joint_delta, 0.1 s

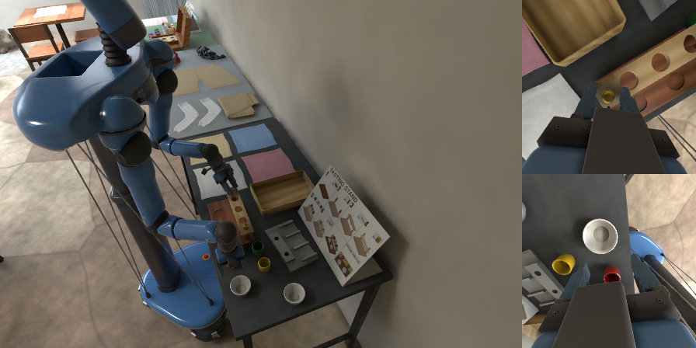R joints 24 -9 121 0 -112 48, 345 -334 942, 1 0 -100, -95 -31 -1, 77. L joints -30 -28 131 -3 -81 7, 318 92 939, 36 -15 -92, -38 -92 0, 44. Torso joints 781. Base. Camera 481 -965 2015, -1 73 -68, 100 -1 -3

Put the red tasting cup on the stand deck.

L500502517500481499501 B500500500
